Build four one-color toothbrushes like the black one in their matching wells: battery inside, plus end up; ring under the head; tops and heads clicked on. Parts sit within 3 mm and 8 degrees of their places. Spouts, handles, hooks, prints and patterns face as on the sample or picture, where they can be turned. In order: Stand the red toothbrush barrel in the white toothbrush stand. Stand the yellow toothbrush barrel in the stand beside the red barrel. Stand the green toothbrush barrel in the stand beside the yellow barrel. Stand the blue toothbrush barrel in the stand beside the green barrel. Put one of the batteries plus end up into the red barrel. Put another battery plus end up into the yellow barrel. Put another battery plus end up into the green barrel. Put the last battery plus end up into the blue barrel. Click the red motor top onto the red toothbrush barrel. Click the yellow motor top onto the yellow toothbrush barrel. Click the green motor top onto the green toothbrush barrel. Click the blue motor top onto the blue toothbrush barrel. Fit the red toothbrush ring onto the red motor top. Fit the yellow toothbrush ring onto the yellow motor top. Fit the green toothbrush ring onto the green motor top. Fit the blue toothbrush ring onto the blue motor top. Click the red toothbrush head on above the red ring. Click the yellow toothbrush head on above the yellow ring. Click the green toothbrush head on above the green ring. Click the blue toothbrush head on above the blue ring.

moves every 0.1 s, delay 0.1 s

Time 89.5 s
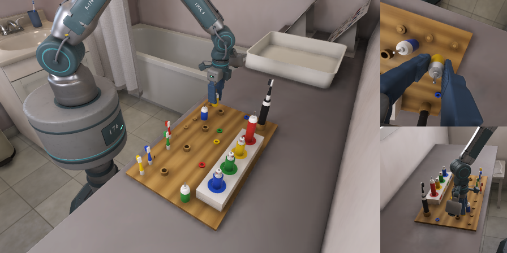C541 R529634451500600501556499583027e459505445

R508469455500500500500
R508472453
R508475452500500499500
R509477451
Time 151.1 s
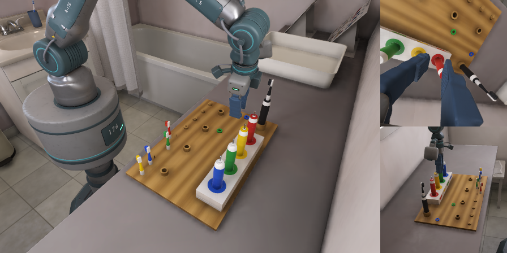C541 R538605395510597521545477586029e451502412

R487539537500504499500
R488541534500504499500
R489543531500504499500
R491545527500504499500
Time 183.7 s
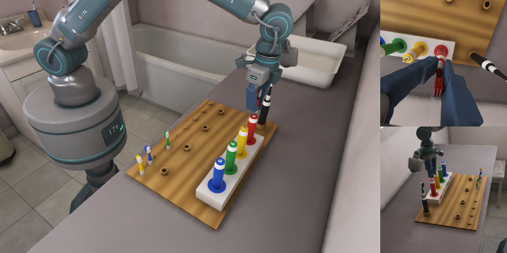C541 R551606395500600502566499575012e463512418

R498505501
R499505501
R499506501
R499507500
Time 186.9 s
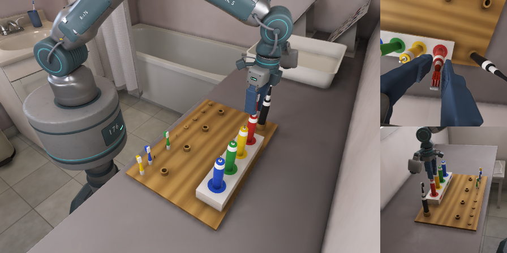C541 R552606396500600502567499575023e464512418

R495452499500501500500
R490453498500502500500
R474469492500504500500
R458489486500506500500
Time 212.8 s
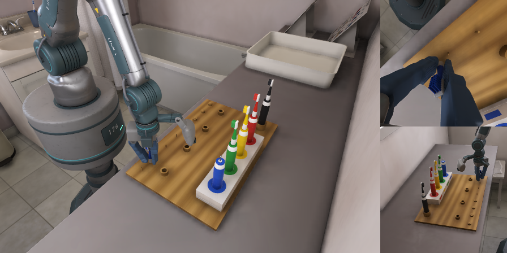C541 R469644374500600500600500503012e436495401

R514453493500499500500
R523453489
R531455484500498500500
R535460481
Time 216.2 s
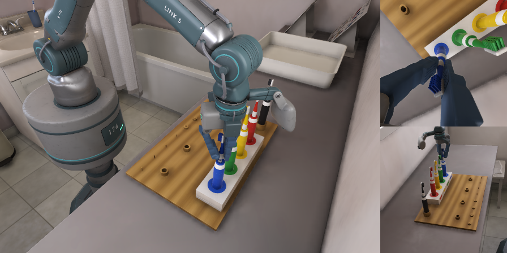C541 R521608346501600500600499509012e448506396

R499506501
R499505501
hold
hold
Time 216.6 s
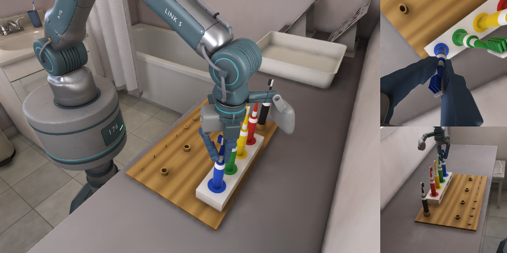C541 R521609346501600500600499509012e448507396

R499506502
R499509502
R499511502
R499513502
hold
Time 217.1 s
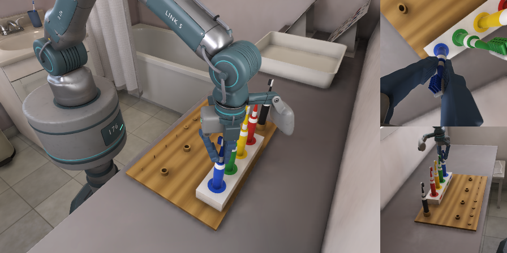C541 R521610346501600500600499509012e449507396

hold
hold
R498506501
R498502501500500500517
R499501502
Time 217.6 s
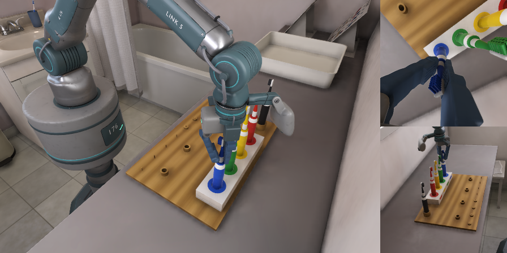C541 R521610346501600500600499509012e449508396

R499500502
R499498502
hold
hold
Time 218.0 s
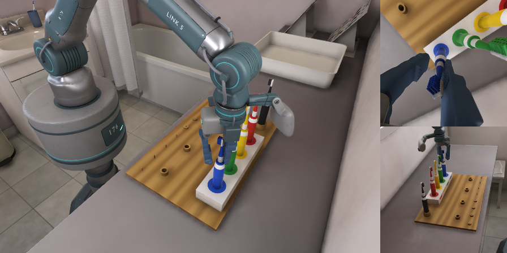C541 R521611346501600500600499509029e449507396

hold
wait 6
R501496502
R502494502
R502490502
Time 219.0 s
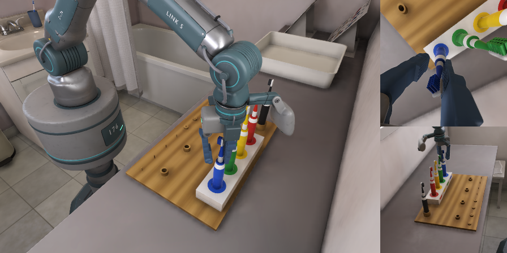C541 R521610346501600500600499509029e449507396

R500484501
R499470501
R498457501
R495449504
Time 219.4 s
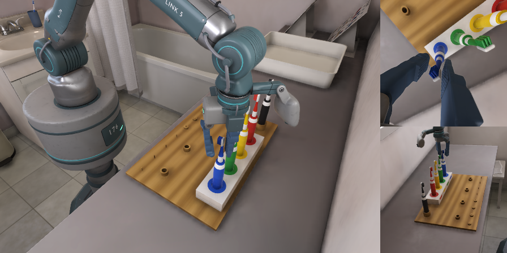C541 R522602346501600500600499509029e448505397

R490448508
R479453515
R468462522
R461478526
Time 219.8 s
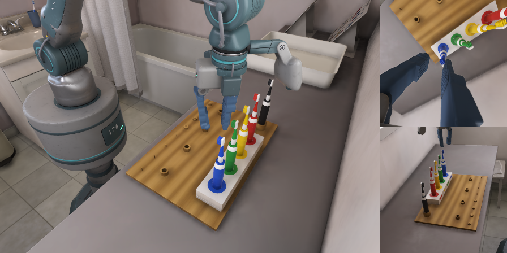C541 R516582350501600500600499509029e440498402

R463492526
R474504518
R486509510
hold
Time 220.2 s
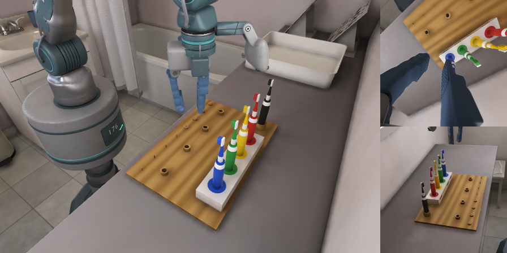C541 R503580358502600500600498509029e428488410

R498502502
hold
hold
hold
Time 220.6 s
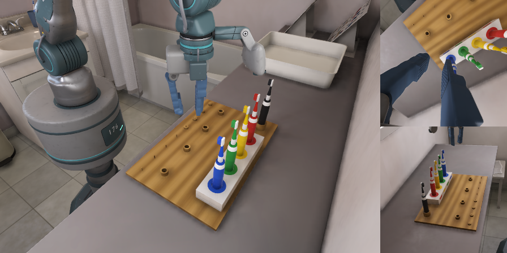C541 R503581358501600500600499509029e428488411

hold
hold
hold
hold
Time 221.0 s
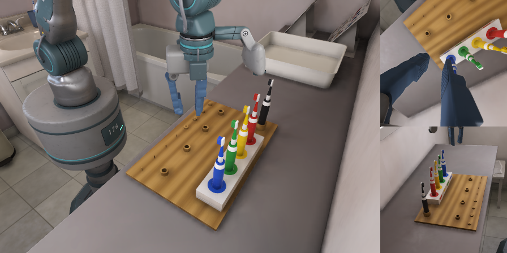C541 R503581358501600500600499509029e428488411

hold
hold
hold
hold
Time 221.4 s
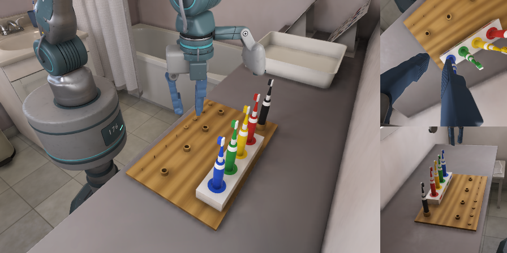C541 R503581358501600500600499509029e428488411

done
